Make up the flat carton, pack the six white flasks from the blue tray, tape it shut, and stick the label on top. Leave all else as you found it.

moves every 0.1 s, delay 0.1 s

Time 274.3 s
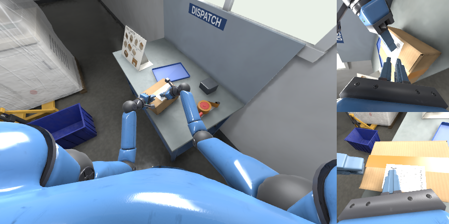C558 R483665391435567536548500588000e540634293 L473656380546550573474587457014e446653262

hold
R500503499
R500494500
R500484500
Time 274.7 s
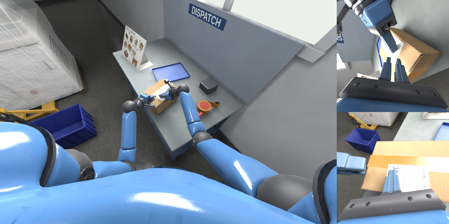C558 R482666391435567536548500588000e540635293 L472656380546550573474587457014e446653262

R500475501
R503476498500500500540 L499497497500500500540
R518485488500500500540 L496485486500500500540
R534495477500499500540 L492474474501500500540
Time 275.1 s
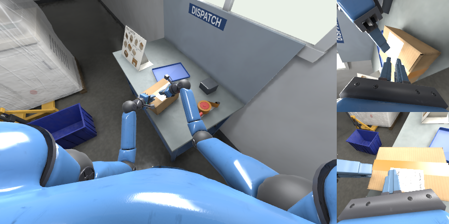C558 R484656390435567536548500587000e540634293 L472655379546550573474586457015e446653261

R541499472500499500540 L489475465501500500539
R542499471500500500540 L488480460
R541500472500500501532 L486482459499500500500
R541500473 L487483462
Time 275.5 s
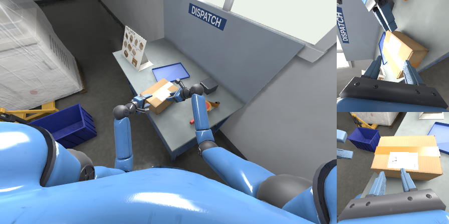C558 R501655378435567536548500588049e547642283 L467645364546550574474587458060e446653252

R541500473499499500500 L493489477
R541500473 L498497492
R541501473
R541501472
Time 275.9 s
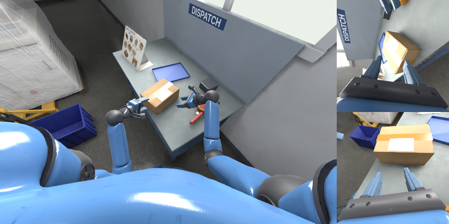C558 R520655366434567536548500588060e554647273 L464641355546550573474587457060e447653245

R541500471
R541499471500500500500 L500499500
R541499472
R542500473
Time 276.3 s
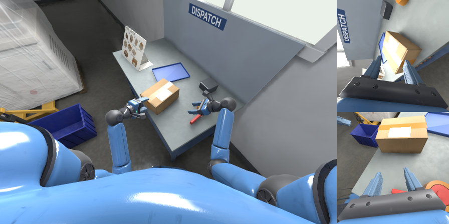C558 R538655354435567536548500588060e559650263 L464641355546550573474587457060e447653245

R542500473
R538500474
R523500483
hold
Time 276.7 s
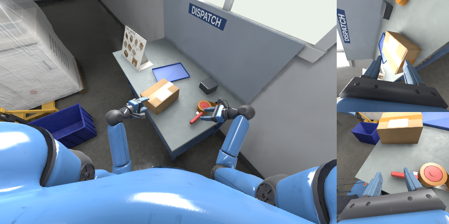C558 R555655342435566536548500588060e562651257 L464641355546550573474586457060e447653245

R500500499500500499500
hold
hold
hold
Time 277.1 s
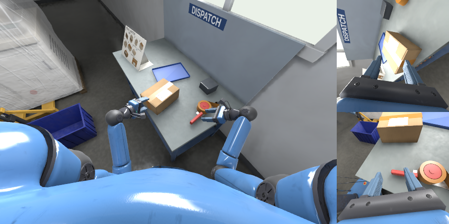C558 R555655342435567536548500588060e562651256 L464641355546550573474586457060e447653245

R501500500
hold
hold
hold
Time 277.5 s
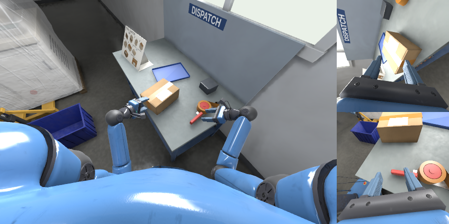C558 R555655342435567536548500588060e562651257 L464641355546550573474586457060e447653245

hold
hold
hold
hold
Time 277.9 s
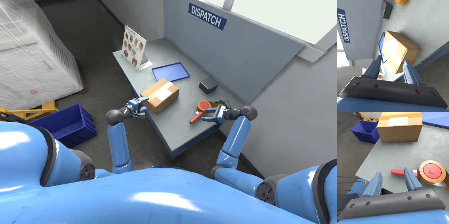C558 R555655342435567536548500588060e562651257 L464641355546550573474586457060e447653245

hold
hold
hold
hold
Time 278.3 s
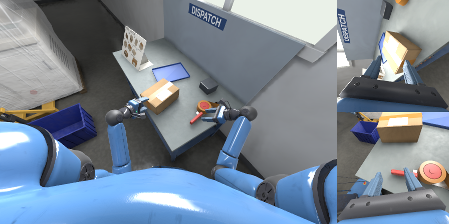C558 R555655342435567536548500588060e562651257 L464641355546550573474586457060e447653245

done
